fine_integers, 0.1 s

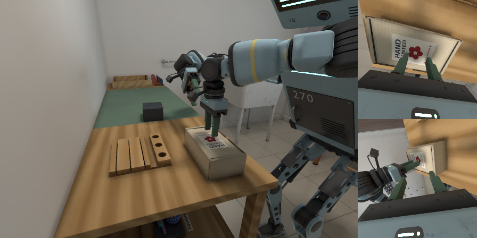R 565 -158 185, 1 82 -57, 0 -57 -82, 60. L 563 -11 105, 0 0 -100, -1 -100 0, 45. Base. Camera 835 487 375, -27 -89 -38, -96 29 0
56531,-15843,18508,-21813,70,-94,6002,56314,-1122,10538,-31411,202,-25,4502,0,0,0

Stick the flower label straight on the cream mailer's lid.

56480,-15801,18538,-21819,74,-93,6002,55367,2401,13425,-31416,192,7,6982,-17,1,2
